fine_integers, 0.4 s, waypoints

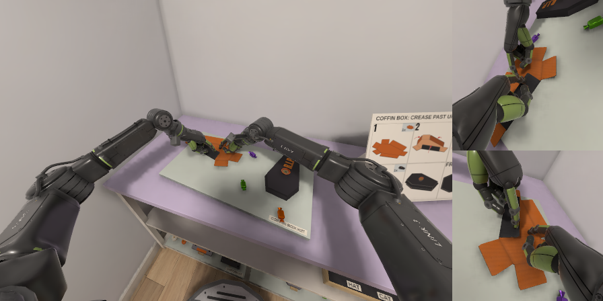R 595 61 19, -8 14 -99, 79 62 2, 0, tips 33 78 95, 29 115 119, 5 41 64, -10 38 59, -22 37 54. L 568 197 37, 3 2 -100, -59 81 0, 0, tips 32 -78 94, 27 -118 118, 6 -40 63, -10 -37 59, -22 -37 55. Base. Head 8 41. Camera 104 12 484, 74 10 -66, 14 -99 0
59473,6082,1940,-13114,-26997,-1385,0,3309,7793,9458,2921,11466,11939,539,4054,6382,-1007,3779,5861,-2216,3743,5435,56796,19726,3670,-9599,29540,129,0,3238,-7831,9405,2708,-11760,11804,551,-4039,6347,-983,-3746,5873,-2229,-3712,5466,0,0,0,1376,7194

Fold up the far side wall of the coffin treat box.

59047,6014,811,-13018,-26895,-672,0,3282,7893,9424,2856,9773,12457,538,4002,6437,-1000,3717,5941,-2178,3748,5458,57466,19367,2887,-9649,29540,209,0,3281,-7804,9437,2841,-11774,11786,550,-4040,6339,-983,-3751,5901,-2216,-3714,5456,-19,-59,-4,1382,7190
